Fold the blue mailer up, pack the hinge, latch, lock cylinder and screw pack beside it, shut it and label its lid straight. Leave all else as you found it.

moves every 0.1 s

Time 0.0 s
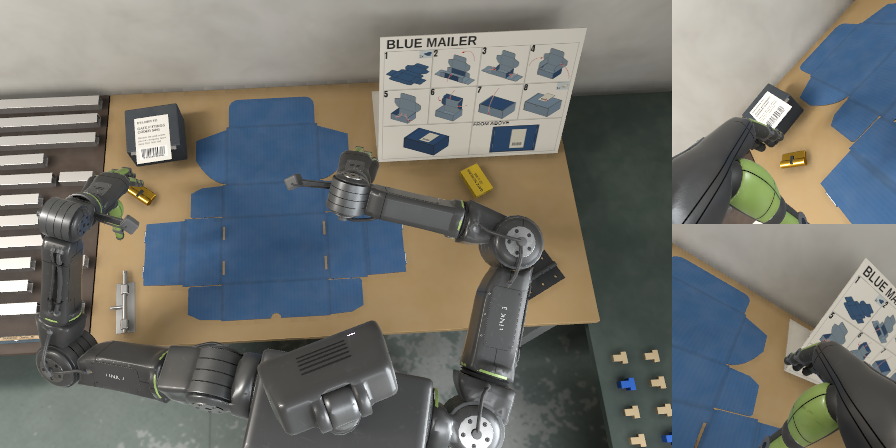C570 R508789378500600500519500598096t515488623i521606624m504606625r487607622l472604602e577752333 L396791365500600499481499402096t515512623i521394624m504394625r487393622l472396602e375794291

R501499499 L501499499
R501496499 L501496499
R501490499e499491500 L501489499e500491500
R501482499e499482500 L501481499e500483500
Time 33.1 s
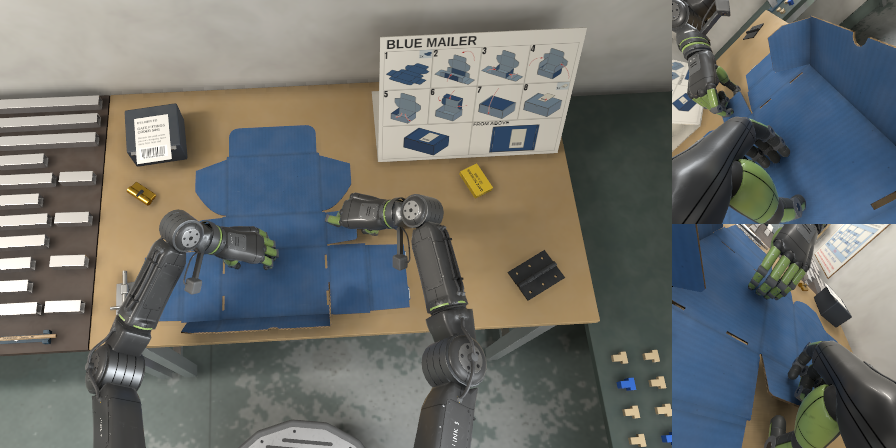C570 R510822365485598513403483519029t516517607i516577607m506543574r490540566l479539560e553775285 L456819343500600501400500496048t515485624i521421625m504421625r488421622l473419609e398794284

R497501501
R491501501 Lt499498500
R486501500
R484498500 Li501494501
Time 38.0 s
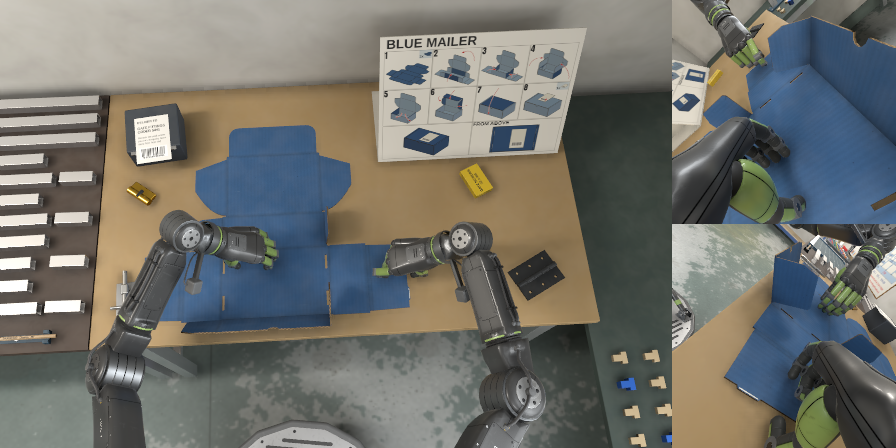C570 R536824339492600500400492496029t516516607i516577607m506543574r490540566l479539560e578778272 L456819343500600502400500496048t515485625i521422626m504421626r488421622l473419609e398794284

R492504500
R492504500 Lt500497500
R494501500t501500500
R497498501499500499500
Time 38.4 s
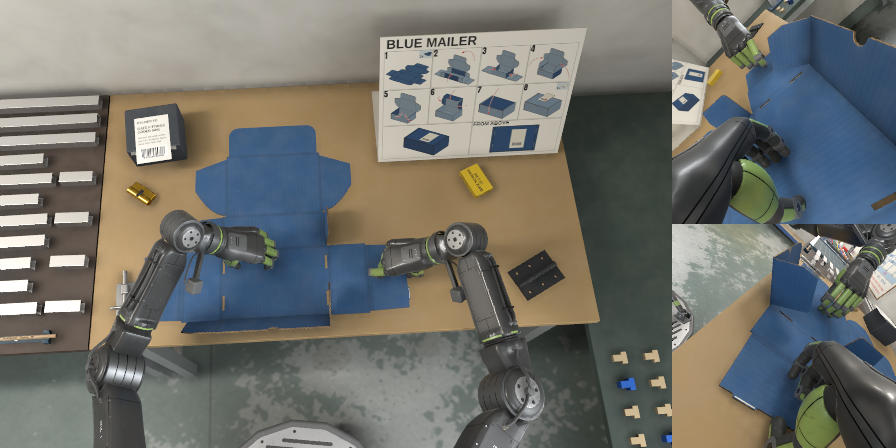C570 R534824338492600500400492496029t516516607i516577607m506543574r490540566l479539560e577778272 L456819343500600502400500496048t515485624i521421625m505421625r488421622l473419609e398794284

R498495501e502493501 Lm499500500
R497491501500500498500
R496489500500500497500
R495488500500500497500
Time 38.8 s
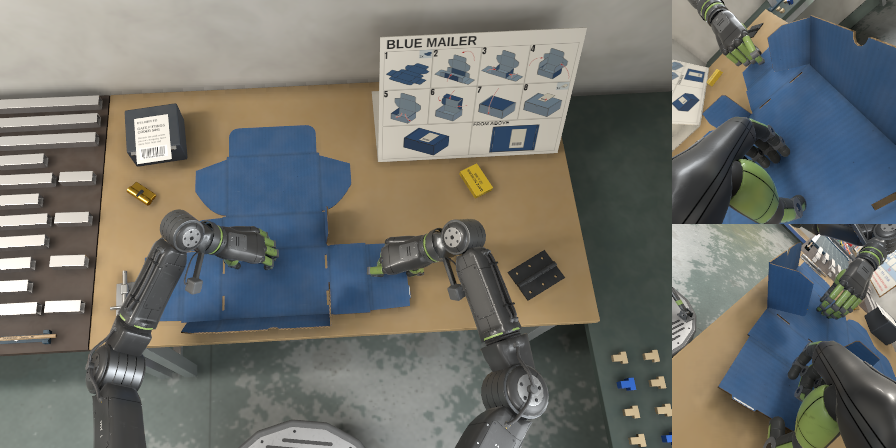C570 R533820338496600500400496496030t516515607i516577607m506543574r490540566l479539560e578775273 L456819344500600501400500496048t516485624i521421625m504422625r488421622l473419609e398794284

R493486500500499497500
R491485500500499496500t500502499 Lt499497500
R487485500500500495500
R485485500500500495500t500503499 Li500493501
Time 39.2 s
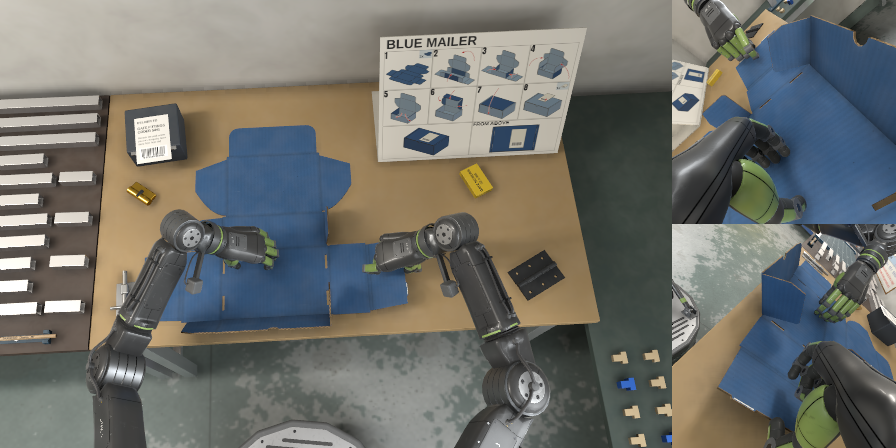C570 R530814338502600500400502496031t516515608i516577607m506543574r490540566l479539560e578772274 L456819344500600501400500496048t516485624i521422625m504422625r488421622l473419609e398794284

R482486500500500495500
R482489500500500496500t500504498 Lt499496500
R486494500500499498500
R492500500499499499500
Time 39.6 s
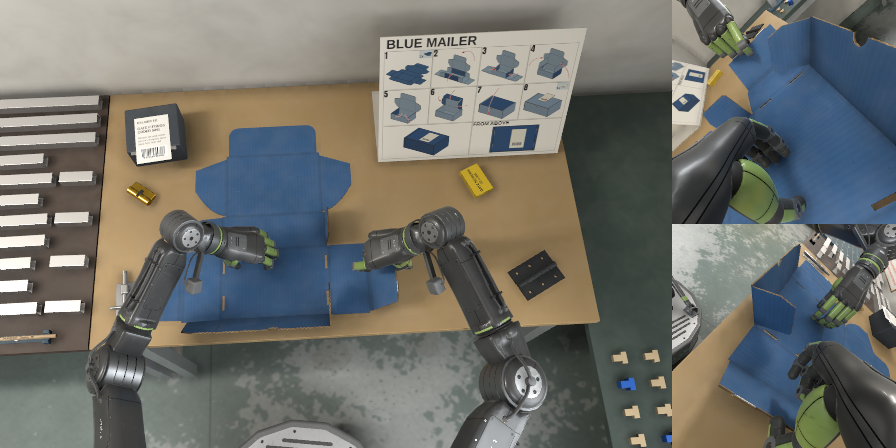C570 R526809338507600501400507496029t516516607i516577607m506543574r490540566l479539560e576769276 L456819343500600501400500496048t515485624i521422625m504422625r488421622l473419609e398794284

Rt499503499
hold
hold
R507502501499500505500
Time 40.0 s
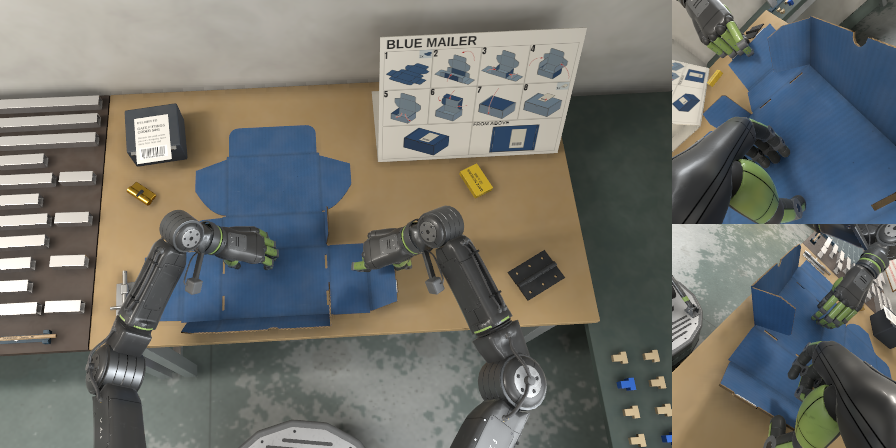C570 R526809338507600500400507495028t516517607i516577607m506543574r490540566l479539560e576768276 L456819343500600501400500496048t515485624i521422625m504422625r488421622l473419609e398794284

R518501502499500509500
R524506503500501512500t499500500
R522513503500501513500t500498501
R514523503499502512500
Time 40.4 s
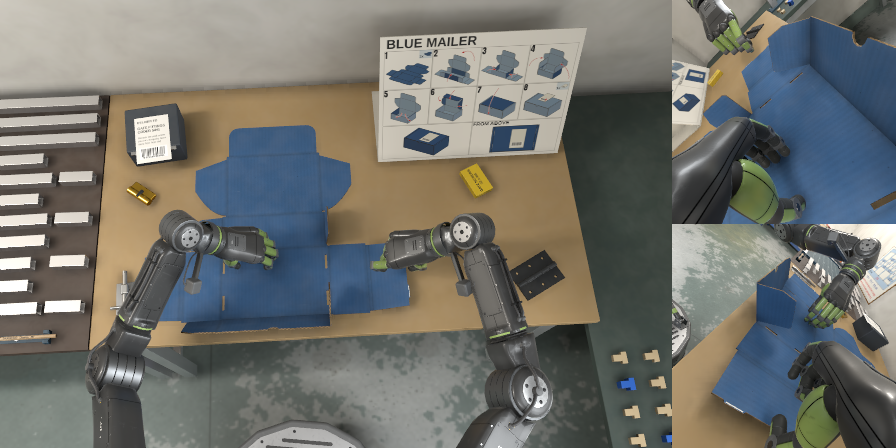C570 R535813339489599500401489497028t515517607i516577607m506543574r490540566l479539560e579773273 L456819343500600501400500496048t515485624i521421626m504421625r488421622l473419609e397794284

R507529503499503509500
R502521502
R500507501500500501500
hold
Li500494500
